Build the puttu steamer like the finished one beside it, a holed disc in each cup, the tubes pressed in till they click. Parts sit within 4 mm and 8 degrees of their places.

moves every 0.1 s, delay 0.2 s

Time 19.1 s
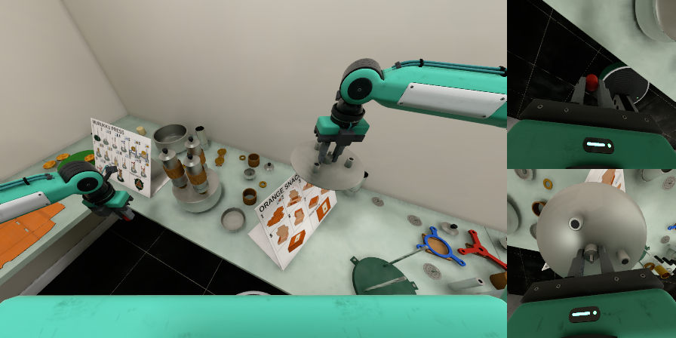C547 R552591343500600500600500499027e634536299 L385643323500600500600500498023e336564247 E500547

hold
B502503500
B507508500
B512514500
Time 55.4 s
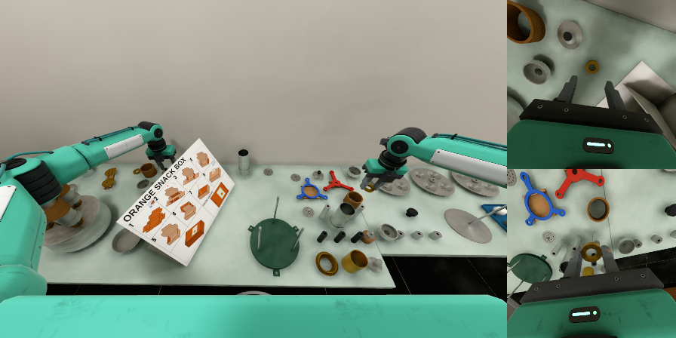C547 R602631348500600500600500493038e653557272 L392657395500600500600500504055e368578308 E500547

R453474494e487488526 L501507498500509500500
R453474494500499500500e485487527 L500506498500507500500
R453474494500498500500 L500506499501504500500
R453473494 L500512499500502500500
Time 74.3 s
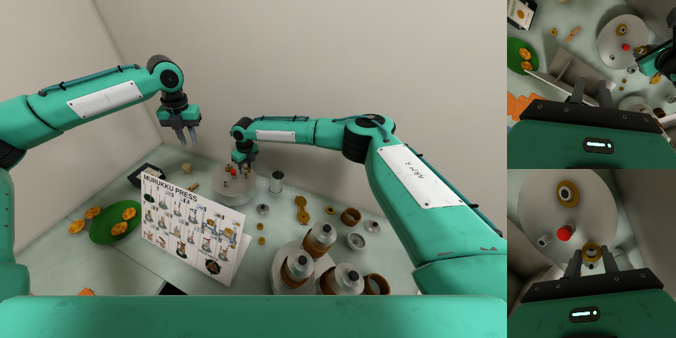C547 R489645381500600500571500570038e567567335 L443595365500600500600500502026e369552309 E500547

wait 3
R501504498
R501509497
R501509498
R501506499
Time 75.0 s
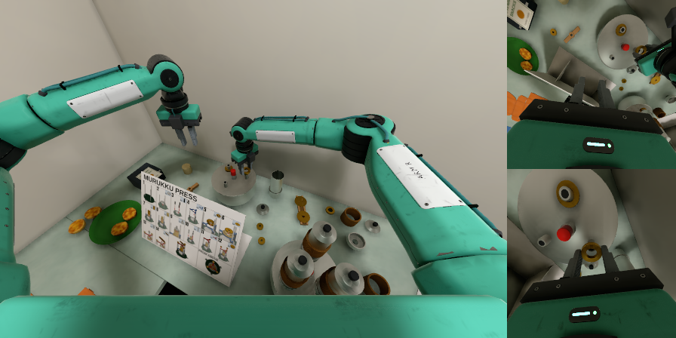C547 R489646381500600500571500570038e567567335 L443594365500600500600500502026e369552310 E500547

R501504498
R501504498
R501504499
R501504499
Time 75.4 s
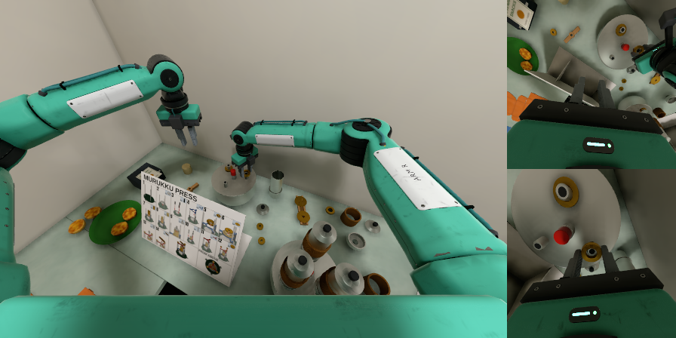C547 R489649380500600500571500570038e566569335 L443594365500600500600500502026e369552310 E500547

R501502499
hold
hold
R501504499e496501500
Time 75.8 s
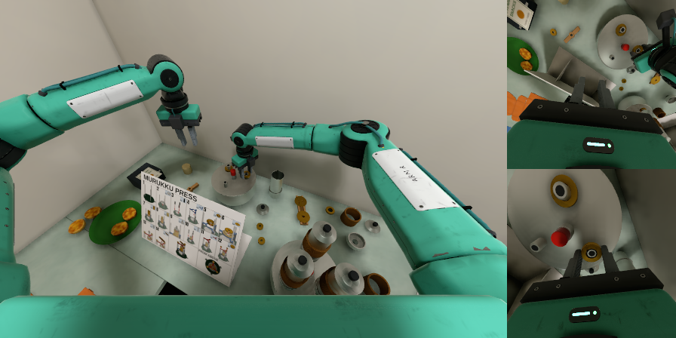C547 R489651380500600500571500570038e566570334 L443594365500600500600500502026e369552310 E500547

R501509499
R501510499
R501509498 L501499499
R501505498
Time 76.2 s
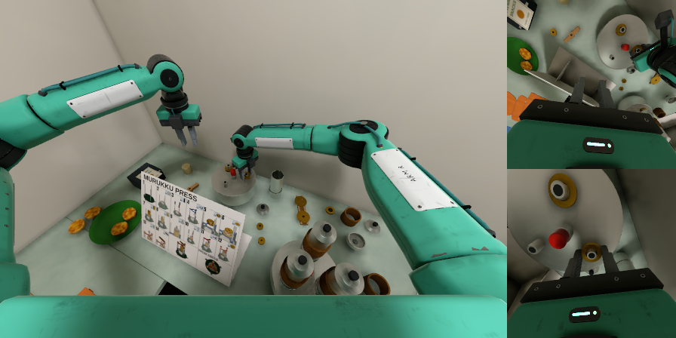C547 R489654380500600500571500570038e565571335 L443594365500600500600500502026e369552310 E500547

hold
hold
R501500499500500500514
hold
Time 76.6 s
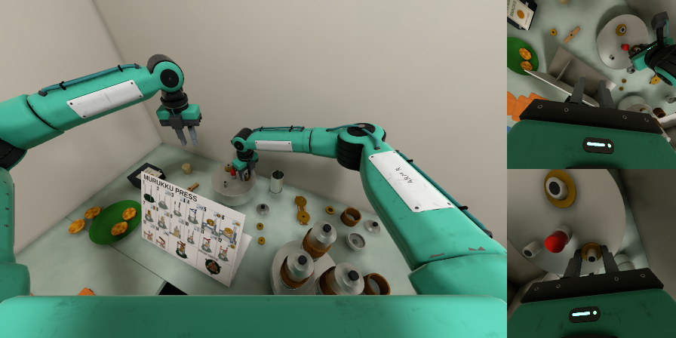C547 R489656380500600500571500570038e565572334 L443594365500600500600500502026e369552310 E500547

hold
hold
R501496499
R501489499
R502477499500501500500
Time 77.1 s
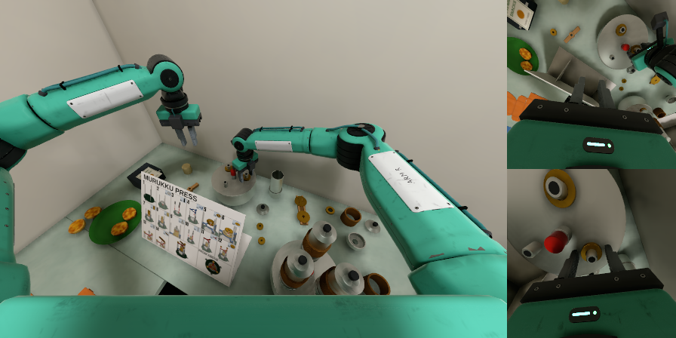C547 R489656380500600500571500570052e565572334 L443594365500600500600500502026e369552310 E500547

R504465497500502500500
R513461493500506500506e517478500
R527463487500510500500e532475498 Le501498501
R539468483500512500511e542477494 Le501498501
